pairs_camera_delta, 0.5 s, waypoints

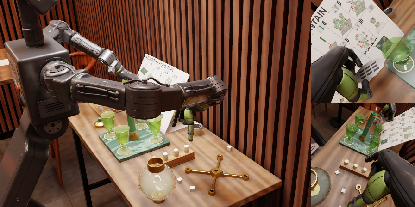R 93 96 1267, -16 93 32, -44 -36 82, 72, tips 15 -12 123, 15 106 123, 6 43 74, -10 40 66, -21 40 59. L -111 -40 1761, 6 90 43, -99 10 -7, 20, tips 17 -22 107, 17 -70 108, 6 -45 63, -10 -43 55, -22 -42 51. Base. Camera 858, -7 -90 -43

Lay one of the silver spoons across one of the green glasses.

R: position x=+1 y=+1 z=+0 rotation rx=+0.2 ry=+0.5 rz=+0.0 thumb thumb_x=+0 thumb_y=+1 thumb_z=+0 index index_x=+1 index_y=+0 index_z=+0 middle middle_x=+0 middle_y=+0 middle_z=+1 ring ring_x=+0 ring_y=+0 ring_z=+0 little little_x=+0 little_y=+0 little_z=+0 | L: position x=+36 y=+27 z=-68 rotation rx=+1.5 ry=+20.6 rz=+9.3 grip=-15 thumb thumb_x=+0 thumb_y=-7 thumb_z=-3 index index_x=+1 index_y=+8 index_z=-3 middle middle_x=+0 middle_y=+0 middle_z=+0 ring ring_x=+0 ring_y=+0 ring_z=+0 little little_x=+0 little_y=+0 little_z=+0 | base forward=+0 left=+0 turn_left=+0.0
